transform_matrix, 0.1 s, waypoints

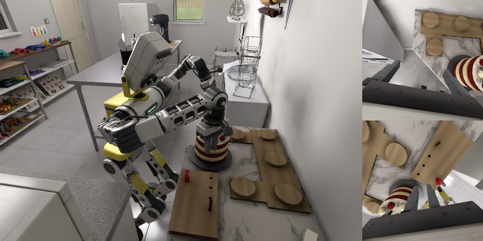R 473 -174 199, 0 0 -100, -50 -86 0, 22. L 374 261 198, 50 4 -87, 9 -100 0, 110. Base. Camera 602 -732 676, -35 77 -53, 91 41 0
right matrix: 0.864 -0.503 0.001 0.473 -0.503 -0.864 0.003 -0.174 -0.001 -0.003 -1.000 0.199; gripper: 0.022
left matrix: 0.862 0.088 0.498 0.374 0.077 -0.996 0.044 0.261 0.500 0.000 -0.866 0.198; gripper: 0.110
base: 0.000 0.000 0.000

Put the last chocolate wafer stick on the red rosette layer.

right matrix: 0.866 -0.500 -0.001 0.502 -0.500 -0.866 -0.001 -0.248 -0.001 0.001 -1.000 0.149
left matrix: 0.862 0.089 0.498 0.374 0.077 -0.996 0.045 0.260 0.500 0.000 -0.866 0.198
